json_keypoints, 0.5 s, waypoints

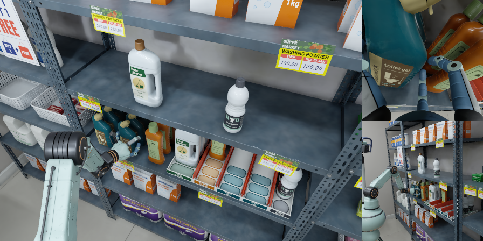R 658 183 106, 95 -16 -26, -17 -99 0, 85, tips 0 -110 127, 18 11 146, -18 10 146. Base. Camera -39 -378 1071, 66 30 -69, 41 -91 0
{"arm": {"points": [543.7, 202.1, 137.5, 666.7, 234.7, 106.1, 649.3, 131.0, 106.5], "thumb": [0.0, -109.6, 127.5], "index": [18.2, 10.8, 146.3], "middle": [-18.1, 10.5, 146.4]}, "base": [0.0, 0.0, 0.000]}

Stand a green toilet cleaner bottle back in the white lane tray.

{"arm": {"points": [543.6, 202.1, 137.5, 664.4, 222.5, 106.3, 651.4, 143.8, 106.5], "thumb": [0.0, -78.4, 146.8], "index": [17.9, 10.6, 146.2], "middle": [-17.8, 10.4, 146.3]}, "base": [0.2, -0.3, 0.000]}
